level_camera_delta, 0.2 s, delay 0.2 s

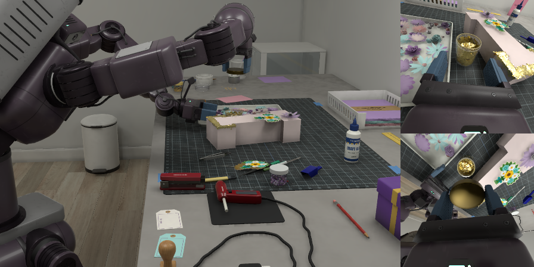R 122 287 1587, -1 100 0, 90 1 -44, 66. L 41 447 1596, 98 15 -8, -8 0 -100, 76. Camera 514, 0 31 95, 100 1 0

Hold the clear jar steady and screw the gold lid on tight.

R500503500500498500490 L505503499
